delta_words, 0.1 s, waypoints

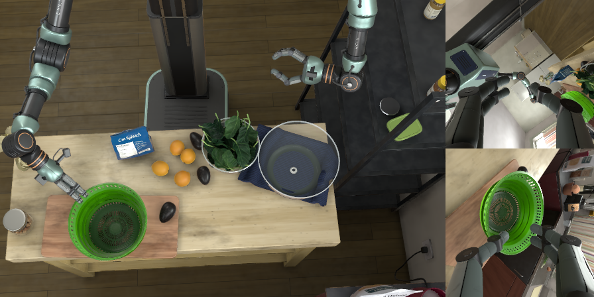R -441 1537 398, 57 69 -45, 56 -72 -40, 35, tips 0 -27 145, 12 25 147, -12 25 147. L 171 1454 800, -95 15 28, -8 75 -65, 34, tips 0 26 146, 12 -25 147, -12 -25 147. Camera 2655, 0 94 33, 100 0 0

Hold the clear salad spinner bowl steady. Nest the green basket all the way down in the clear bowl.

R left 19 down 18 away 11 tipaway 1 cw 2 tipright 1 close 1t500500499i500500500m500500500 L right 8 down 25 away 16 tipaway 10 ccw 9 tipleft 2 open 1t500500500i500500501m500500501
